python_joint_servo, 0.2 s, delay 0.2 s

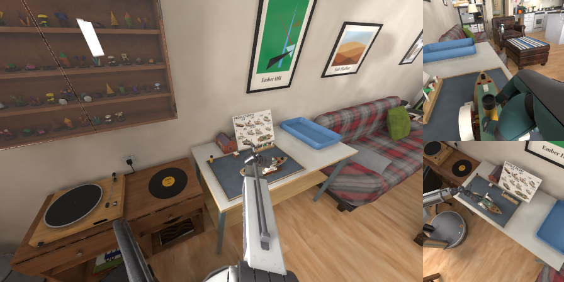R joints 29 85 59 -50 -51 123, 600 -430 133, 61 -33 -72, -45 -89 3, 0, tips 16 33 121, 16 61 122, 7 32 72, -8 29 66, -17 31 58. Torso joints 635. Base. Camera 36 142 812, 77 -26 -58, -32 -95 0
arm.servo_j([0.507, 1.475, 0.059, -0.865, -0.891, 2.143])
arm.gripper.move(0.000)
arm.move_thumb(0.016, 0.033, 0.121)
arm.move_index(0.016, 0.061, 0.122)
arm.move_middle(0.007, 0.032, 0.072)
arm.move_ring(-0.008, 0.029, 0.066)
arm.move_little(-0.017, 0.031, 0.058)
torso.move(0.635)
base.move(0.000, 0.000, 0.000)

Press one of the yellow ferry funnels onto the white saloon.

arm.servo_j([0.507, 1.450, 0.062, -0.880, -0.876, 2.166])
arm.move_thumb(0.021, 0.074, 0.097)
arm.move_index(0.025, 0.019, 0.099)
arm.move_middle(0.007, 0.032, 0.070)
arm.move_ring(-0.008, 0.029, 0.063)
arm.move_little(-0.016, 0.031, 0.058)
